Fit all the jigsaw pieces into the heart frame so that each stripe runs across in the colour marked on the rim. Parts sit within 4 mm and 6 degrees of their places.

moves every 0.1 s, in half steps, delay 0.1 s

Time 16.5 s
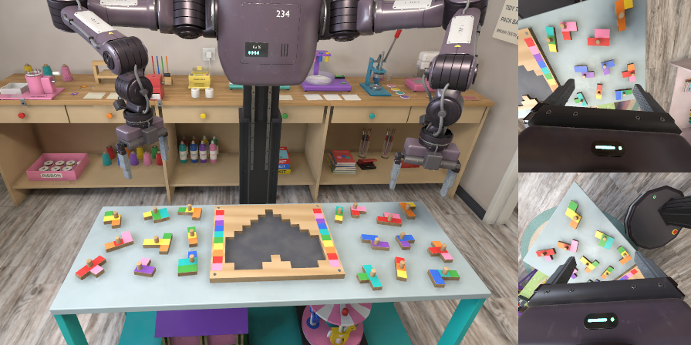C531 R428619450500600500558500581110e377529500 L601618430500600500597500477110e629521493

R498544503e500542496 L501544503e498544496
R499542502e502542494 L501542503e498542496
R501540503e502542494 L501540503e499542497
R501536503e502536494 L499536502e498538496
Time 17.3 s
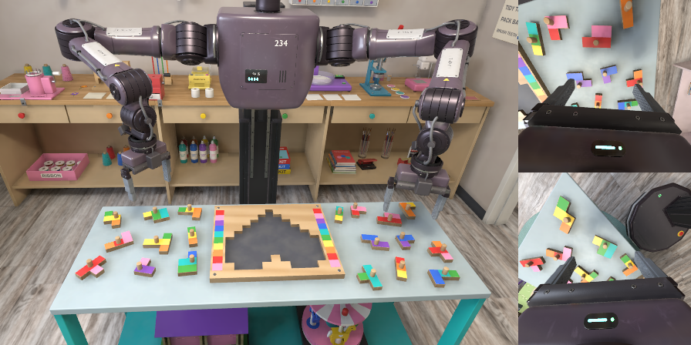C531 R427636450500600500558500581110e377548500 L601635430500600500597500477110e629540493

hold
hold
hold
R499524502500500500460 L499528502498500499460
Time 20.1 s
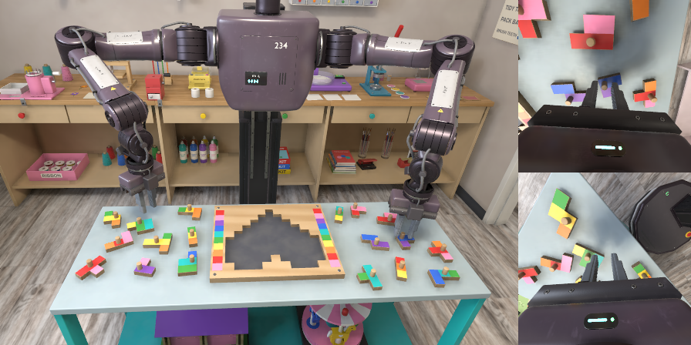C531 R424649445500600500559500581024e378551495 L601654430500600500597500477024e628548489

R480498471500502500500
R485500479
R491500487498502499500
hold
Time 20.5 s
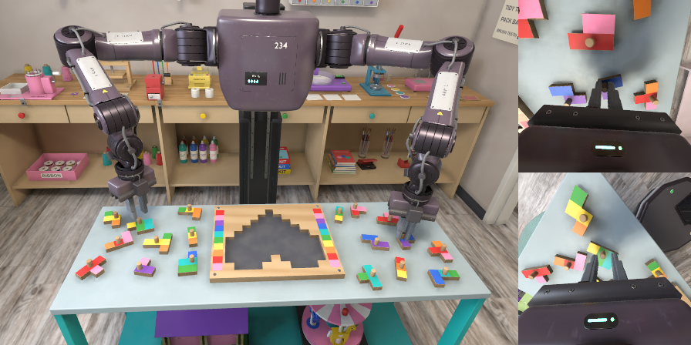C531 R420649439500600501560500580024e379550492 L601655430500600500597500477010e628548489

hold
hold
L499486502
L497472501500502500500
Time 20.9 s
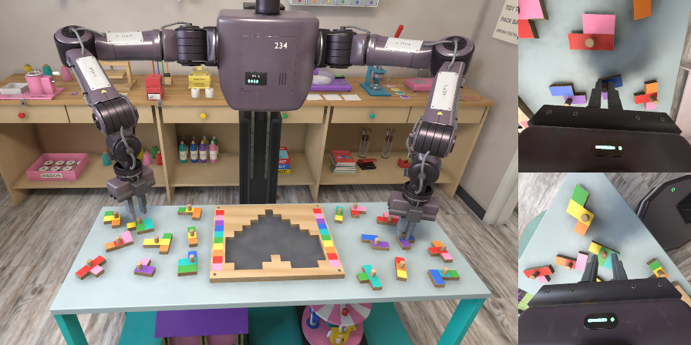C531 R420649439500600500561500580024e379550493 L601655430500600500597500477010e628548489

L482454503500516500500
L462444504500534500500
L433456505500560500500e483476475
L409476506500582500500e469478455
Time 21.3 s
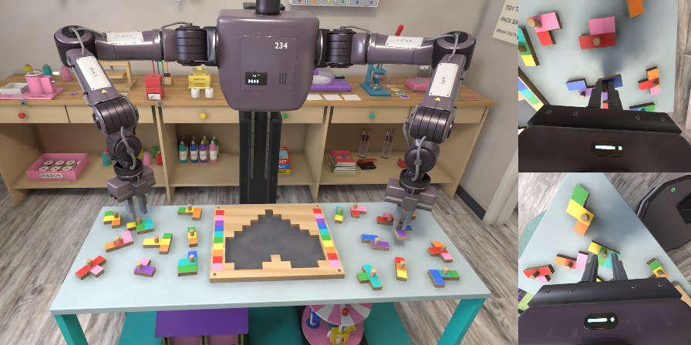C531 R420649439500600500561500580024e379550493 L595645430500600499592500460010e628545490

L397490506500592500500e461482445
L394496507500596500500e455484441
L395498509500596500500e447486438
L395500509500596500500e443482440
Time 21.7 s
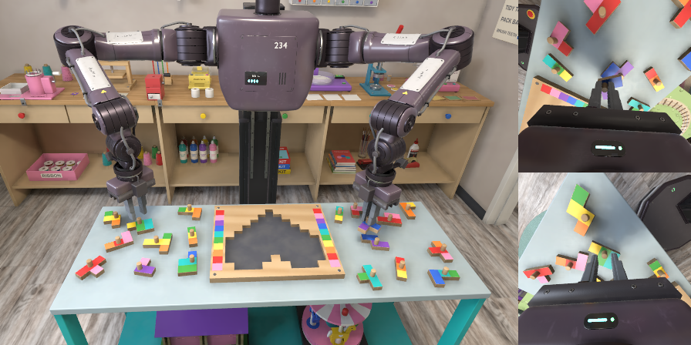C531 R420649438500600500561500580024e379550493 L573643431500600500543500410010e621541480

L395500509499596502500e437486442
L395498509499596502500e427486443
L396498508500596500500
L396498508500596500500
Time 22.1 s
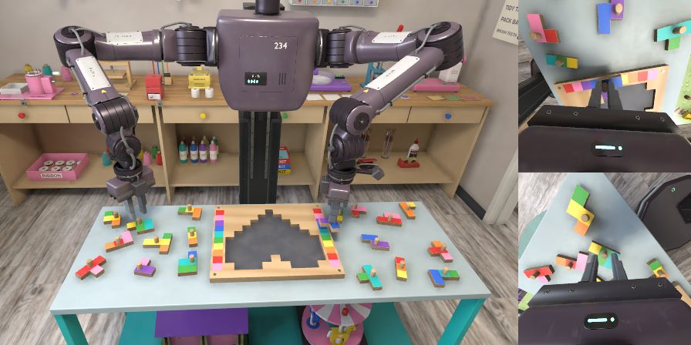C531 R420649439500600500561500580024e379550493 L549643433500600500472500404010e607537467

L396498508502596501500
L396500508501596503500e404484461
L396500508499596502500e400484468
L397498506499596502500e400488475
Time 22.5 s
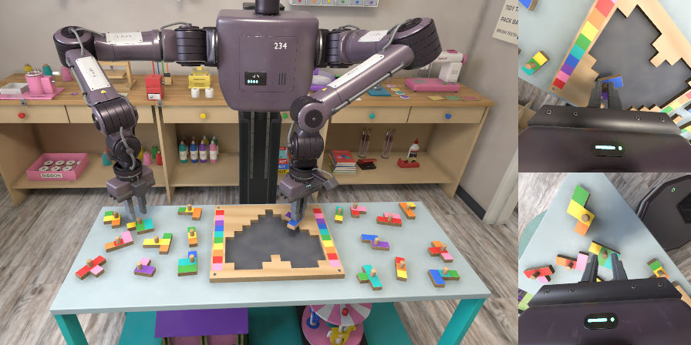C531 R420649438500600500561500580024e379550493 L526643434500600501415500448010e588534457

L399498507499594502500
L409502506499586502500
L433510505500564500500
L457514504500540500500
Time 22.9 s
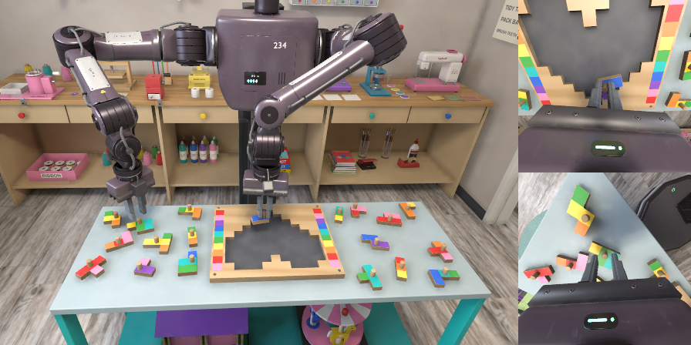C531 R420649439500600500561500580024e379550493 L505644435500600501401500512010e566532453

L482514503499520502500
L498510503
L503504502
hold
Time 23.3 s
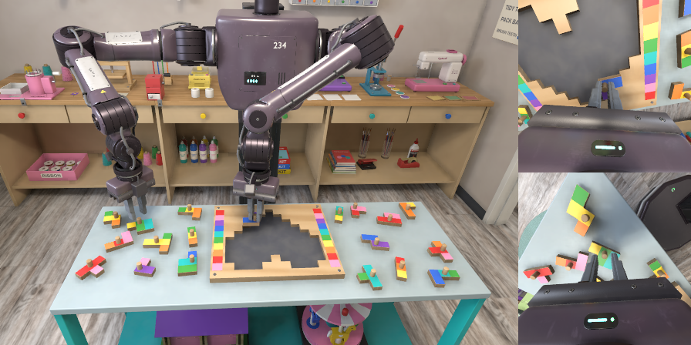C531 R420649439500600500561500580024e379550492 L501647435500600500403500526010e560533453

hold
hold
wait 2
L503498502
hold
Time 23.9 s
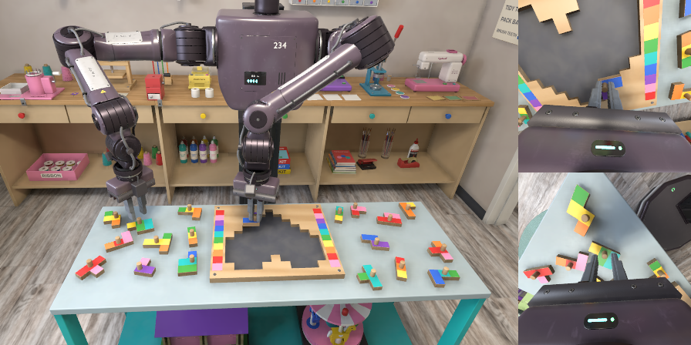C531 R420649439500600500561500580024e379550493 L501647435500600500403500525010e560533452

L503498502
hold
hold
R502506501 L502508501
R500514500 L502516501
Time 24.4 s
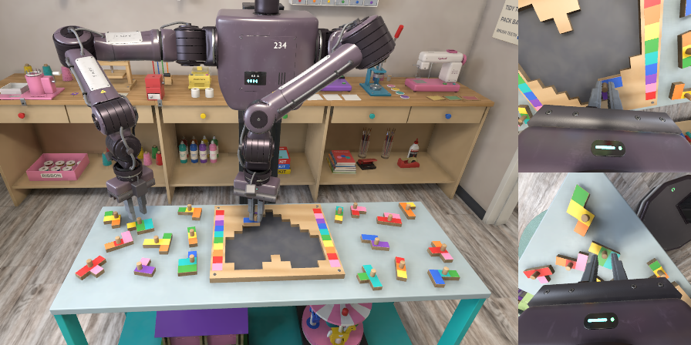C531 R420649439500600500561500580024e379550493 L501647435500600500403500525010e560533452

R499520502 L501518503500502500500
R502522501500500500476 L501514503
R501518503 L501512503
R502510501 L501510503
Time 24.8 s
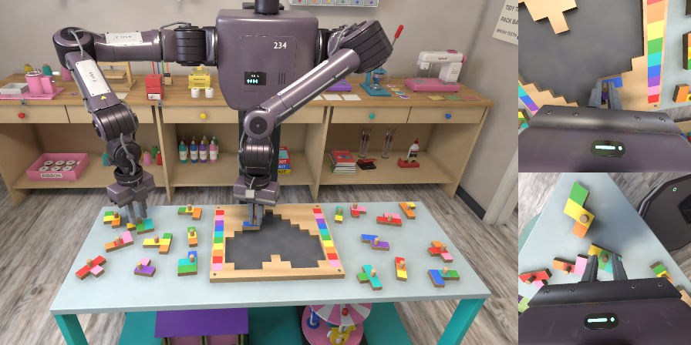C531 R420653438500600500561500580024e380551491 L501650435500600501403500526010e559536452

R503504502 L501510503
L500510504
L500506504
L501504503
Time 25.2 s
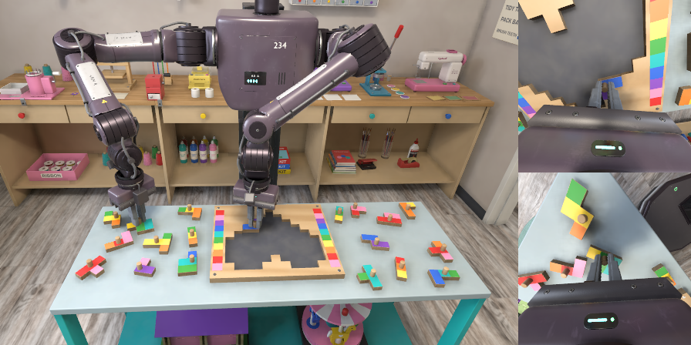C531 R420655438500600500561500580011e380551490 L500653435500600501403500526010e558538452

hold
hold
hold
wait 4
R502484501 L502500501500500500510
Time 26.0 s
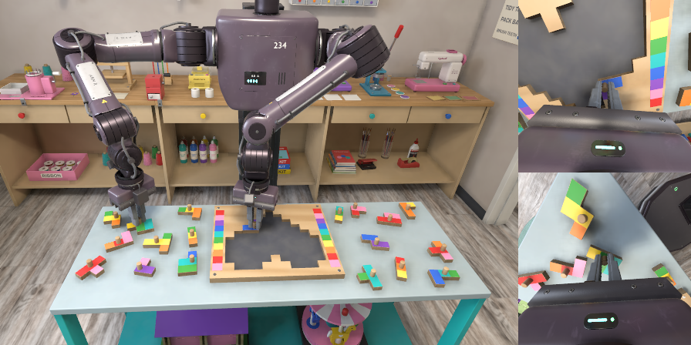C531 R420655438500600500561500580011e380551490 L500653435500600501403500526010e558538452

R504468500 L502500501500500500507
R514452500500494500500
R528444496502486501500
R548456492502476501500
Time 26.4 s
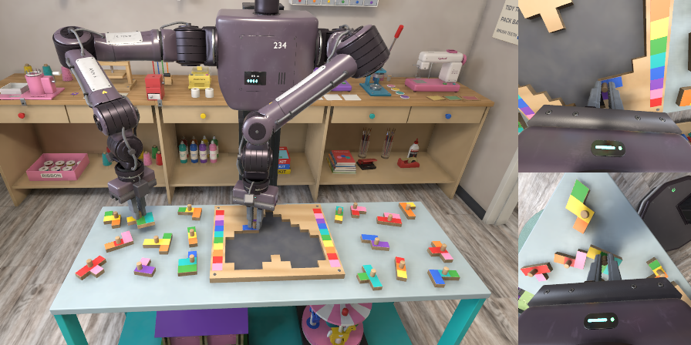C531 R422647438500600500558500581011e380550491 L500654435500600501403500526017e558538452

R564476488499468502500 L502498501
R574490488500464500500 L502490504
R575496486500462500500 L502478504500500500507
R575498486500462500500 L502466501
